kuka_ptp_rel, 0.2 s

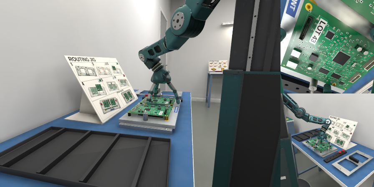R joints 106 36 42 -27 -108 -42, -86 -395 42, -1 0 -100, 41 -91 0, 148, tips 0 -87 151, 77 44 151, -79 46 149. Torso joints 833. Base. Camera 517 17 232, -72 -66 -21, -67 74 -2

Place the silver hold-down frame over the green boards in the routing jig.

SET_thumb({thumb_x 0.0, thumb_y -1.1, thumb_z -0.8})
SET_middle({middle_x 1.3, middle_y -1.6, middle_z 0.6})
